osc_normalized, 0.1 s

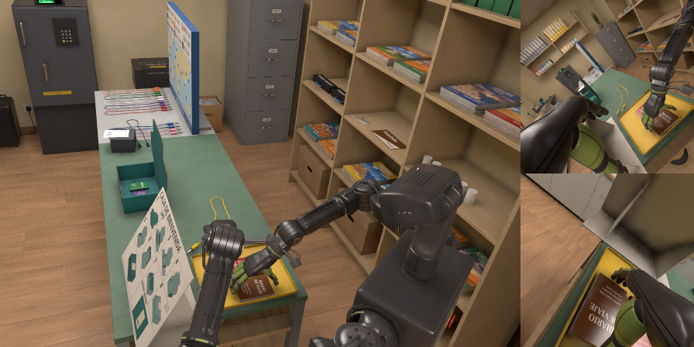R 470 -35 867, 0 0 -100, 57 82 0, 96, tips 15 -25 115, 21 119 117, 4 119 118, -13 119 114, -29 115 94. L 428 162 1172, 17 -19 -97, -69 68 -26, 92, tips 15 7 124, 21 -97 127, 4 -102 125, -13 -102 122, -28 -100 105. Base. Camera -92 778 1899, 50 -69 -52, -78 -62 7

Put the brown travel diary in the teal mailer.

[0.000, 0.000, 0.000, 0.000, 0.000, 0.000, -1.00, 0.000, 0.000, 0.000, 0.000, 0.000, 0.000, 0.000, 0.000, 0.000, 0.000, 0.000, 0.000, 0.000, 0.000, 0.000, 0.000, 0.000, 0.000, 0.000, 0.000, 0.000, -0.91, 0.000, 0.000, 0.000, 0.000, 0.000, 0.000, 0.000, 0.000, 0.000, 0.000, 0.000, 0.000, 0.000, 0.000, 0.000, 0.000, 0.000, 0.000]
